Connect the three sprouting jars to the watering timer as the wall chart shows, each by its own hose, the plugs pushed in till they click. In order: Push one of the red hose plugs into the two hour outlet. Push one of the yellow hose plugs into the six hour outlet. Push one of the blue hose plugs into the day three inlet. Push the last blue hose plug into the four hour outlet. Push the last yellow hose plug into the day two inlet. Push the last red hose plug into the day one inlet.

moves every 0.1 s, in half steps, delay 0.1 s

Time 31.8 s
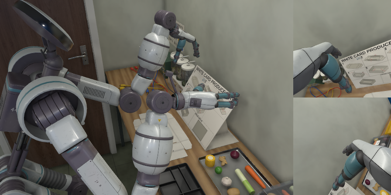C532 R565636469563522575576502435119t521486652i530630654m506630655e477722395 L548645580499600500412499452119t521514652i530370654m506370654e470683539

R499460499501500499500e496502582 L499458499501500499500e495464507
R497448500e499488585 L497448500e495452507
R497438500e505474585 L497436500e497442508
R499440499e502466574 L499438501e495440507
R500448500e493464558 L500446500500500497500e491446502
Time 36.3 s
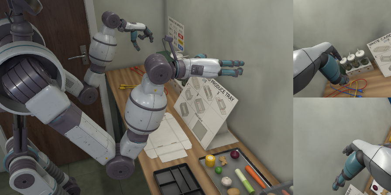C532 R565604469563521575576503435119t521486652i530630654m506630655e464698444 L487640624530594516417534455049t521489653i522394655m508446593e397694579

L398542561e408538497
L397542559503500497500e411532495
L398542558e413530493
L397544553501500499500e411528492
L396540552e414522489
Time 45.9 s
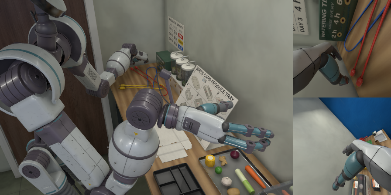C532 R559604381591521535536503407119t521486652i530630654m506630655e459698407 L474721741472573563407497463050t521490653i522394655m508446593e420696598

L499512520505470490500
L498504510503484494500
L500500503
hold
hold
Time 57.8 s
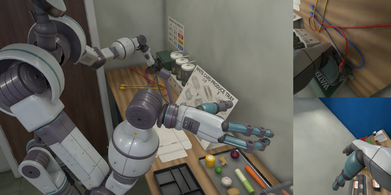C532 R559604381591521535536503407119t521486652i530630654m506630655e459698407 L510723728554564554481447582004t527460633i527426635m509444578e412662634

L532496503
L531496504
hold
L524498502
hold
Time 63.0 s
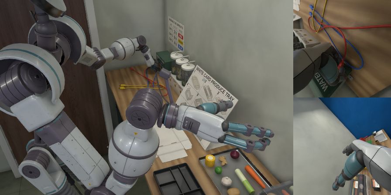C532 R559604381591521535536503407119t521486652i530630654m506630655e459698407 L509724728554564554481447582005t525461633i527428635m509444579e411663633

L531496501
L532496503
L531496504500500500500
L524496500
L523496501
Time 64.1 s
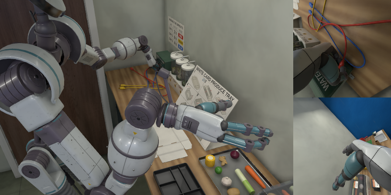C532 R559603381591521535536502407119t521486652i530630654m506630655e459698407 L512724728554564555481446582004t529461632i527428634m509444579e413662633

hold
hold
hold
L501500499
L497500500
L497500500
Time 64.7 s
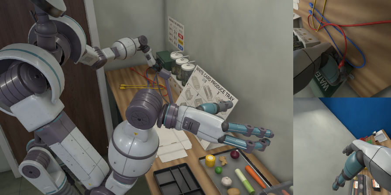C532 R559604380591521535536503407119t521486652i530630654m506630655e459698407 L511724729554564555481446582004t528460632i527428635m509444579e412662633

hold
hold
L503498500t500482492i503517490
L506498500t500494497i501506497
Lt500501500i498500500
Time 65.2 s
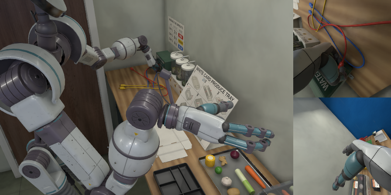C532 R559604381591521535536503407119t521486652i530630654m506630655e459698407 L511723729554564555480446582004t528460632i532428636m509444579e412662634

Li495499499
L503500500t500501500
Lt500501500i499500499
Lt500503500i499498500
Lt499507502i498491500m500501504
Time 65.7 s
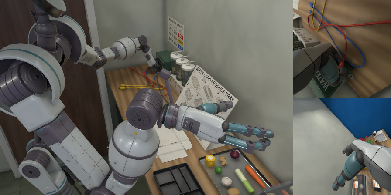C532 R559604381591521535536503407119t521486652i530630654m506630655e459698407 L511723729554564555481446582008t527463632i527426635m509444579e412662634

Lt498508501i499489500m500502508
Lt497505501i499493500m500502509
Lt496504500m500501509
L500494500t496503500
L499486499m500500504
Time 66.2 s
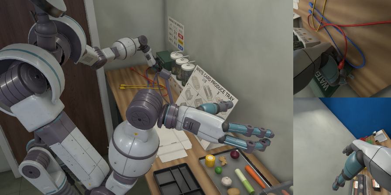C532 R559604381591521535536503407119t521486652i530630654m506630655e459698407 L511723729554564555480446582018t526470633i525416635m509446590e412662633

L494474497t496502500
L487462495500498500500
L485454484501494499500t498500500e461512495
L486452467502488496500t501498500
L491458443500480494500t502496500
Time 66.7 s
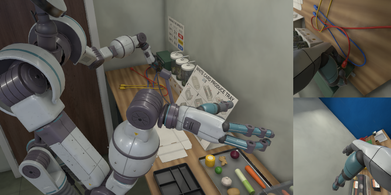C532 R559604381591521535536503407119t521486652i530630654m506630655e459698407 L509715726552563557478445581020t522472633i525416635m509446593e404665633

L499464425500472492500t502496500
L508474406502464487500
L516480390503456486500e455580430
L518486383502452485500e471584418
L518488383502450482500e487584412
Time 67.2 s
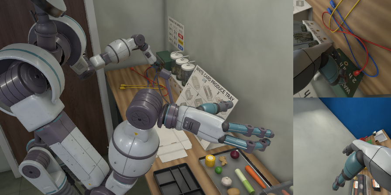C532 R559604381591521535536503407119t521486652i530630654m506630655e459698407 L509707705538558572450447569016t524468633i525416635m509446593e391681618

L515488389502450482500e499582404
L508490393504448483500e515584394
L502490398502444482500e528580385
L497492402504442480500e537576377
L491492410504442480500e545568372
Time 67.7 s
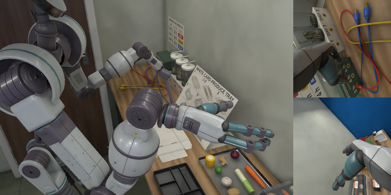C532 R559604381591521535536503407119t521486652i530630654m506630655e459698407 L510705678510553584418457537016t524468633i525416635m509446593e395701591

L484496417504442483500e551560369
L476498427504442483500
L470502435504442483500e531532404
L464504443504440483500e501514453
L457506453504440483500e490506477
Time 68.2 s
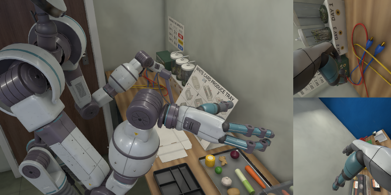C532 R559604380591521535536503407119t521486652i530630654m506630655e459698407 L503704659476553581405471490016t524467633i525416635m509446593e402712566

L451508464504442483500e489504483
L443512471502442485500e488502492
L437512479502442485500e486500502
L430512488502442485500e484498509
L422516498502442485500e484500504
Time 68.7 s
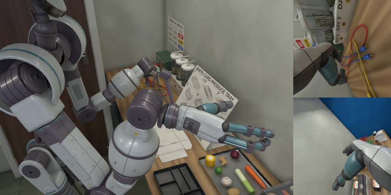C532 R559604380591521535536503407119t521486652i530630654m506630655e459698407 L487706650447557562419486443016t524467633i525416635m509446593e398712564

L416518506502442485500e480496510
L410520514502442485500e485500498
L405520524502444485500e492504483
L400524529501444486500e498508472
L398524534501446486500e500506476
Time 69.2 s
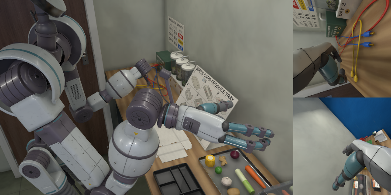C532 R559604381591521535536503407119t521486652i530630654m506630655e459698407 L464711651432566533455498411016t524467633i525416635m509446593e395713561

L405532533502452487500
L418540529502460490500
L440544523502470493500
L458542517500480494500
L478538509499490499500
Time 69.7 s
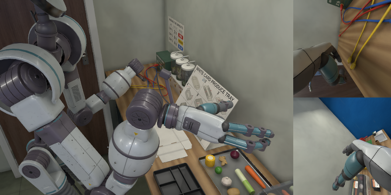C532 R559604381591521535536503407119t521486652i530630654m506630655e459698407 L444719657432573509490503401016t524467633i525416635m509446593e394714556

L491528502
L499516501
hold
L500502500
hold
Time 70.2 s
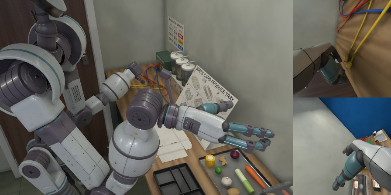C532 R559604381591521535536503407119t521486652i530630654m506630655e459698407 L442725658432573507492502400016t524467633i525416635m509446593e394714555

hold
L493502501
L482508501
L467512500501500499500
L459516500
L460520501
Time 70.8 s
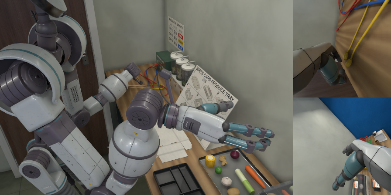C532 R559604381591521535536503407119t521486652i530630654m506630655e459698407 L436727658433573507492503400016t524467633i525416635m509446593e389714552

L470526500e469498490
L492526500
L509522498
L524514497
L534506499
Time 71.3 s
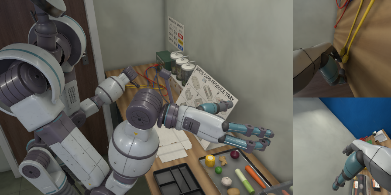C532 R559604381591521535536503407119t521486652i530630654m506630655e459698407 L434732657432573507492503400016t524467633i525416635m509446593e387714551

L537502499
L538502497
L531504499
L521506500
L510506499
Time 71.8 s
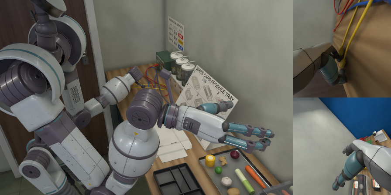C532 R559604381591521535536503407119t521486652i530630654m506630655e459698407 L443733657432573507492503400016t524467633i525416635m509446593e393715552

Lt501501500
Lt501500500i501502499
Lt501498499i501504498m500500497
Lt501496499i501506498m500501496
L500502500i500503499
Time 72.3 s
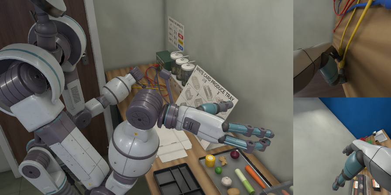C532 R559604380591521535536503407119t521486652i530630654m506630655e459698407 L443733657433574507492503400013t524466632i526419634m509446590e393715552

Li500501500m500500496
Li500499501m500500496
Lt500504502i499495502m500499505
Lt500505502i499495502
Lt500505502i499495502
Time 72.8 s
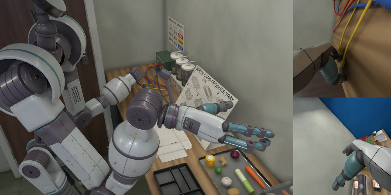C532 R559604380591521535536503407119t521486652i530630654m506630655e459698407 L443733657433574507492503400014t524466633i526417635m509446591e394715552

Lt500504501
hold
Lt501503501
L500502500t501502501
L506500500500496500500
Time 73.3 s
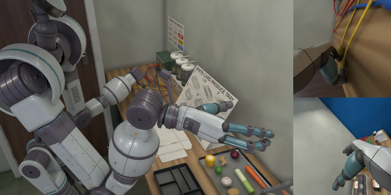C532 R559604380591521535536503407119t521486652i530630654m506630655e459698407 L443733657433574507492503400018t524469633i525415636m509446593e394715552

L511498501500494500500t501501501
L516502499500492500500t501500501
L514504501501494501500i500501500
L510506499499496501500t501499500i500501499
Lt502498500
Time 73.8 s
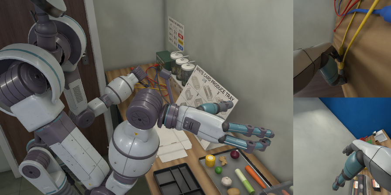C532 R559604380591521535536503407119t521486652i530630654m506630655e459698407 L446733657432573504497503400018t523469634i525415636m509446593e398715553

L501504501500500500500i500501499
hold
Lt503498500i500501500
Lt502499500i500502500
Lt502496500i501505500
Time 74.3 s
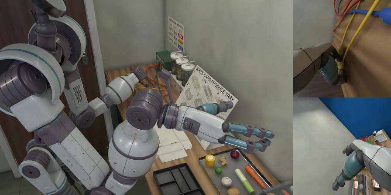C532 R559604380591521535536503407119t521486652i530630654m506630655e459698407 L446733657432574504497503400016t523468633i525416635m509446593e399715553

Lt501496500
Lt501496500i501505500
Lt501497500i501505500
hold
Lt501498500i501505500
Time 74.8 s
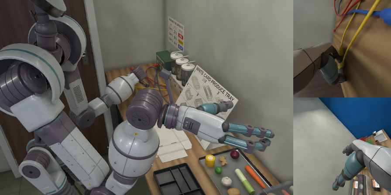C532 R559604380591521535536503407119t521486652i530630654m506630655e459698407 L446733657432574504497503400009t524463633i526422635m509446593e399715553

Lt500498500i500505500
Lt500497500
Lt500497500i500505500
Lt501497498i501504498m500500499
Lt502488494i503513493m500500497
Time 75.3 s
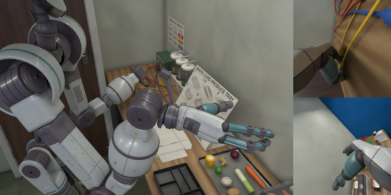C532 R559604380591521535536503407119t521486652i530630654m506630655e459698407 L446733657432574504497503400005t524461633i526425636m509446593e399715553

Lt503480489i504520488m500501496
Lt503479489i504521487m500500496
Lt503478489i504523487m500500496
Lm500500496
Lm500500496
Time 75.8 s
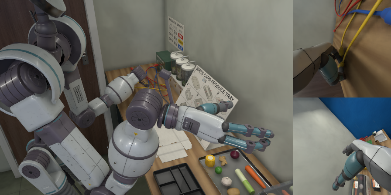C532 R559604380591521535536503407119t521486652i530630654m506630655e459698407 L446733657432574504497503400003t524459633i527426635m509446587e399715553

Lm500500496
hold
Lm500500496
L499504499
L499498499
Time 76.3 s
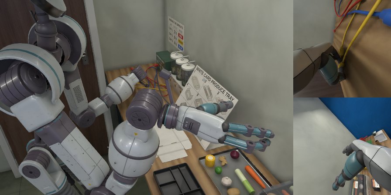C532 R559604380591521535536503407119t521486652i530630654m506630655e459698407 L446733657432574504497503400003t524459633i527426635m509446581e399715553

L497492500m500499498
L499478501
L501464501500502500500t503481490i504520488m500499498
L508452503500510500500t503485493i503516491m500499497e493496520
L515448505499518501500t502489495i502513493
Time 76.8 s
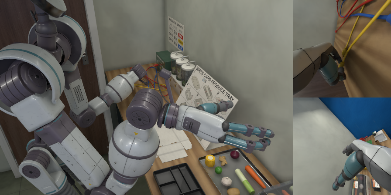C532 R559604381591521535536503407119t521486652i530630654m506630655e459698407 L447726657432574506495503400004t523459633i527426636m509445578e398714555

L522448509499530501500t502491496i501511494m500499499
L529452511497540500500i502511494m500500501
L536456516497550500500t503488495i503513493
L539458519497554500500t503485493i503515491e437484550
L540464520497558500500t503483492i504518490m500500501e428478558
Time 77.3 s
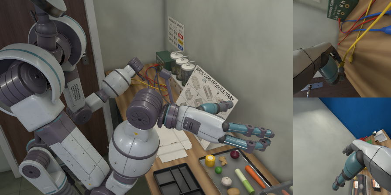C532 R559604380591521535536503407119t521486652i530630654m506630655e459698407 L455714661438573528459501409004t524460633i527426636m509444578e389712563

L539466522496558498500t503481490i504520488e431476555
L540472520496558498500t504478489i505522487
L540472520497558497500t504477488i505522486
L540476520497560497500
L540476523496560498500
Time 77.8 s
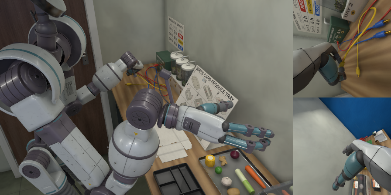C532 R559604380591521535536503407119t521486652i530630654m506630655e459698407 L467706668459574553420499440004t524460633i527426636m509444578e373705576

L539482524496558498500
L537484526496558498500
L537488526494560497500
L537490526494560497500
L537494526496560498500
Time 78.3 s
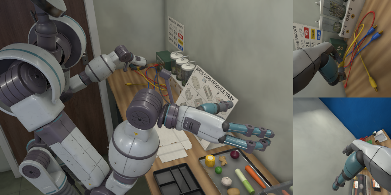C532 R559604381591521535536503407119t521486652i530630654m506630655e459698407 L478702674490576564401498487004t524460633i527426636m509444578e359691595

L537496529496560498500
L537498529494560497500
L538500530494558497500e475404588
L538504530496558498500e495406586
L538508530494558500500e513416580
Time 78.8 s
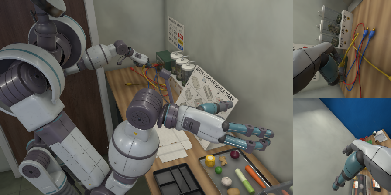C532 R559604381591521535536503407119t521486652i530630654m506630655e459698407 L489701681523577559407499538004t524460633i527426636m509444578e351668617

L538510533494560500500e535436568
L540512534494560500500
L542512534496558498500
L542516534496558498500
L541520533496558498500
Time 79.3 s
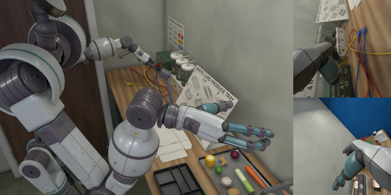C532 R559604381591521535536503407119t521486652i530630654m506630655e459698407 L501705688549579538438501578004t524460633i527426636m509444578e366658631

L542518532497554500500
L536516527499546501500
L529512523499538501500
L518510514499526501500
L511504509499516501500t503480490i505521487
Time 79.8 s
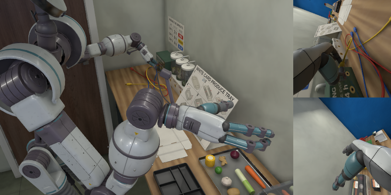C532 R559604381591521535536503407119t521486652i530630654m506630655e459698407 L509708693560579515472503596004t524460633i527426636m509444578e390653639

L504502504t503483492i504518489m500500499
Lt502487495i503514492m500499498
L500502500501500501500t501491496i502511494
Lm500500501
hold
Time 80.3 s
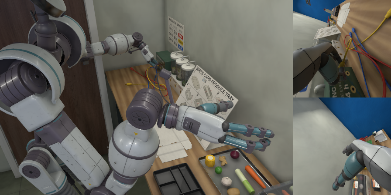C532 R559604381591521535536503407119t521486652i530630654m506630655e459698407 L510709694560579513475503597005t524460633i527427636m509443577e393652640

hold
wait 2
L503510500
L507522502
L515542505500500497500
L524554508e539516492
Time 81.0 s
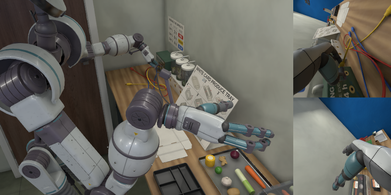C532 R559604380591521535536503407119t521486652i530630654m506630655e459698407 L511713694560579513475503597005t524460633i527427635m509444578e396654639

L528556510500500497500e546514491
L528544510t502488495i503513492
L521528505501500499500t502485494i503515491
L513512505t503483492i504518489
L506502503t502483493i503517490
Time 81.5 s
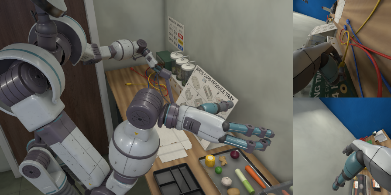C532 R559604381591521535536503407119t521486652i530630654m506630655e459698407 L517723696562577514475503597005t524460633i527427635m509444578e406657637

Lt502487495i503514492m500500499
Lt501490496i502511494
hold
hold
L504498502
L508498503500498500500
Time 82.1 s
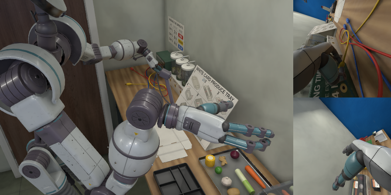C532 R559604381591521535536503407119t521486652i530630654m506630655e459698407 L518723697562578514475503597005t524460633i527427635m509444577e407657637

L513500505
L514500503t501489496i502512493m500500501
Lt501487495i503515492
Lt501484493i503517490
L508500503t502482492i504519489
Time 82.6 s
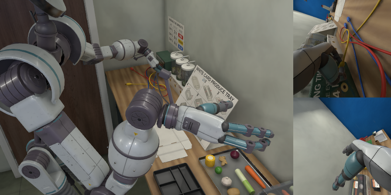C532 R559604380591521535536503407119t521486652i530630654m506630655e459698407 L519723697561578514474503596005t525460633i527427635m509444578e408657637

Lt502480490i505521487
Lt502477489i505522486
hold
hold
L508500503
L514500503
